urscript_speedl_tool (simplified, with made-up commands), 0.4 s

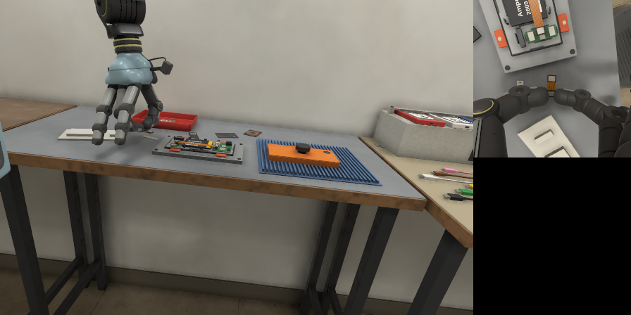R -208 214 659, 18 98 -11, -34 -4 -94, 5, tips 0 -16 158, 30 112 167, 0 12 160, -30 111 167. Camera 254, 4 37 93, 100 -10 0

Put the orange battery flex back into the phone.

speedl(in_tool([0.200, -0.083, 0.018, 0.09, 0.03, -0.39]), a=5)
rq_move(255)
set_thumb([0.000, 0.000, 0.000])
set_index([0.000, 0.000, 0.000])
set_middle([0.000, 0.000, 0.000])
set_ring([0.000, 0.000, 0.000])
